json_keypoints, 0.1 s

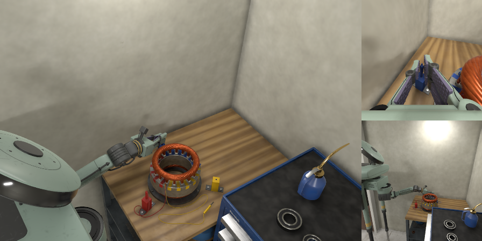R 716 342 911, 91 24 -33, 26 -96 3, 10. Base. Camera 107 -551 1989, 46 58 -67, 81 -59 5
{"arm": {"points": [606.7, 313.7, 949.9, 712.4, 356.8, 910.0, 720.3, 327.8, 911.0]}, "base": [0.0, 0.0, 0.000]}

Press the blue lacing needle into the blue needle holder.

{"arm": {"points": [606.5, 313.5, 949.2, 710.1, 364.1, 908.8, 722.1, 320.1, 910.3]}}
